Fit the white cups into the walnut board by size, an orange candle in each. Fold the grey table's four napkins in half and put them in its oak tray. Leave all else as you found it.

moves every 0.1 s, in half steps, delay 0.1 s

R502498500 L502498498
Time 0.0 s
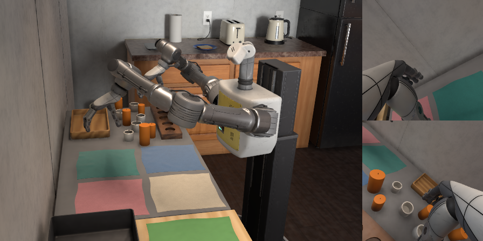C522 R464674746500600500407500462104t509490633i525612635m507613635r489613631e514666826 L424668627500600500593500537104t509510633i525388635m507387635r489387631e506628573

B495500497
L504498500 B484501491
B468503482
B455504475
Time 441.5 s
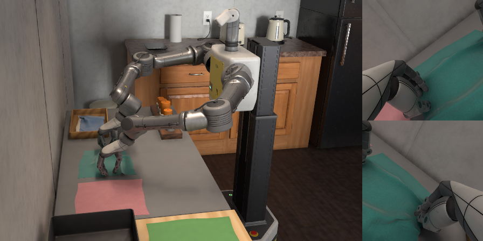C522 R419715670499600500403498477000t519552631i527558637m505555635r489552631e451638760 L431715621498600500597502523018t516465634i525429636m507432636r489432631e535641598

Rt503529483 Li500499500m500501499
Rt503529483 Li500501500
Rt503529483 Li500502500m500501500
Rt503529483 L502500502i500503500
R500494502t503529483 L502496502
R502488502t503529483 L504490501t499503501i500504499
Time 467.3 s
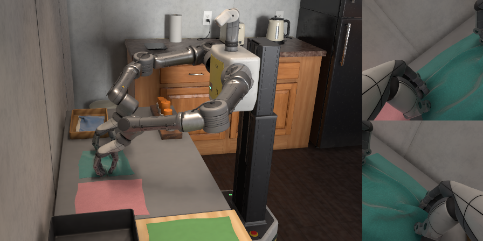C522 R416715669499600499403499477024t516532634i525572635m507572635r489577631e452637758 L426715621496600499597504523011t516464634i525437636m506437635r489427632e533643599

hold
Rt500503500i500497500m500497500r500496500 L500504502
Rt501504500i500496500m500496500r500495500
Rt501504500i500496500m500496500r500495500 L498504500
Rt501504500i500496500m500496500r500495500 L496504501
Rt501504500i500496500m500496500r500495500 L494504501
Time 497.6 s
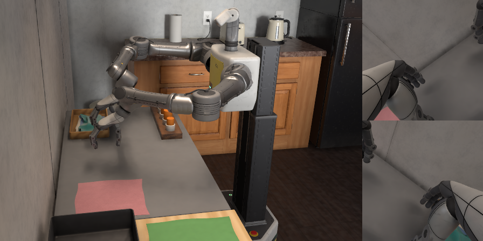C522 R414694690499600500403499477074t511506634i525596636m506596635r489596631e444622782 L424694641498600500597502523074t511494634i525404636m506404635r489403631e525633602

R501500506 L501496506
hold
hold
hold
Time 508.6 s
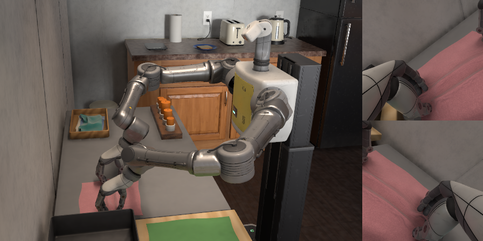C522 R434715602500600500402500478034t514522635i525572636m507572636r489577631e465634690 L444715553498600500597502522026t515470635i525428636m506427636r489423631e543644515

Li500507500m500507500r500504500
Lt502486499
Lt502486499
hold
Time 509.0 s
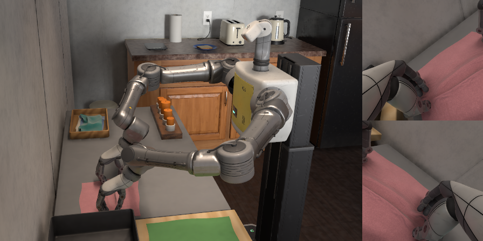C522 R434715602500600500402500478034t514522635i525572636m507572636r489577631e465634690 L444715553498600499597502522013t517462634i525431636m506433636r489427631e543644515

Lt501495499
hold
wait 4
Rt503516499i500493500m500493500r500496500
hold
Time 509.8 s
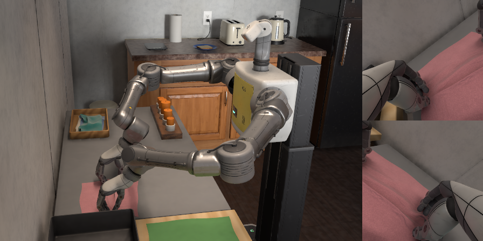C522 R434715602500600500402500478034t514523635i525572636m507572636r489577631e465634690 L444715553498600500597502522007t517456634i525433636m506434636r489427631e543644515

hold
R498504502
hold
hold
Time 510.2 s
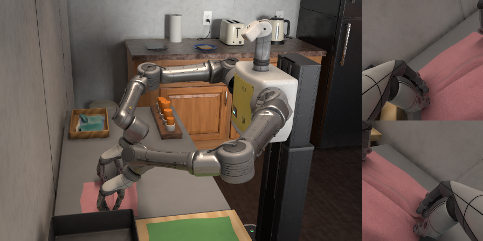C522 R434715602500600500402500478019t515531636i525566636m507565636r489573631e465634690 L444715553498600500597502522007t517456634i525433636m506434636r489427631e543644515

Rt501507499
hold
hold
Li500507499m500506500
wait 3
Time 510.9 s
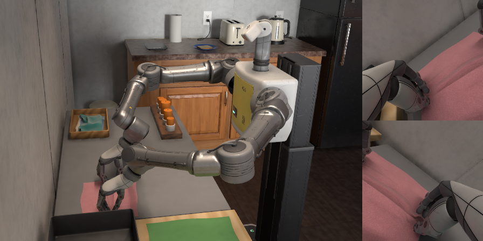C522 R434715602500600500402500478018t515531636i525566636m507565636r489573631e465634690 L444715553498600500597502522003t517456634i526436636m506438636r489427631e543644515

hold
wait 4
Rt502509499i500496500m500496500
hold
hold
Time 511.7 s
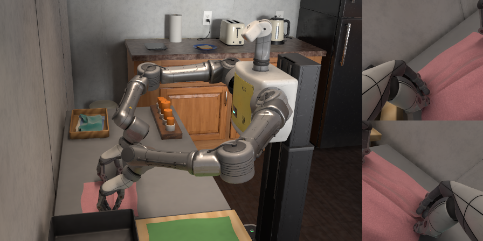C522 R434715602500600500402500478017t515532636i525565636m507565636r489573631e465634690 L444715553498600499597502522002t517456634i526438636m506439636r489427631e543644515

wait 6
R498504502
R498502502
R498500502
L502502500
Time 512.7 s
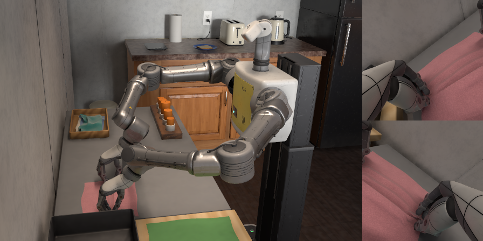C522 R434715602500600500402500478011t516535636i525562636m507562636r489573631e465634690 L444715553498600499597502522002t517456634i526438636m506439636r489427631e543644515

R500498502
hold
hold
hold
hold
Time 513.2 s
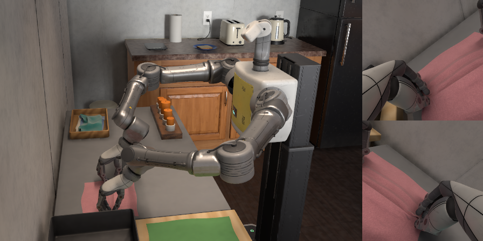C522 R434715602500600500402500478007t516539635i525562636m507562636r489573631e465634690 L444715553498600500597502522002t517457634i526438636m506439636r489427631e543644515

L502502502t501492498i498510496m500508495
Lt501494498
Li498509496m500508495
Lt501495498
Lm499506496
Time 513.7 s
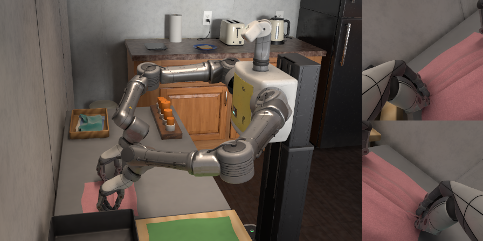C522 R434715602500600500402499478007t517539635i525562636m507562636r489573631e465634690 L444715553498600500597502522000t517457634i524446633m507442633r489427631e543644515

hold
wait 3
Rt502510497i499490496m499490494
hold
Ri498491496
